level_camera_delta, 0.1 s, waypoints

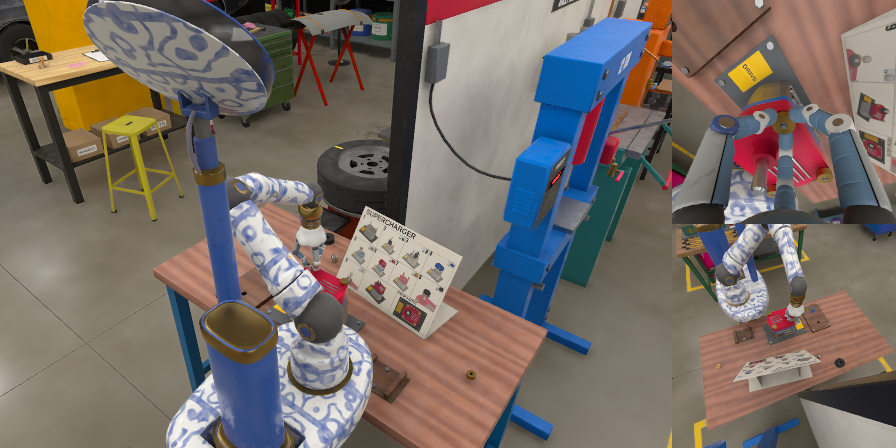R -71 948 1197, 0 100 0, 98 0 -18, 19, tips 0 -17 145, 16 6 145, -15 11 146. Base. Camera 1124, 0 55 83, 100 0 0

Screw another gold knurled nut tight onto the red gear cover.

R500499498500501500485t501513493i478498489m515482488 B500500500
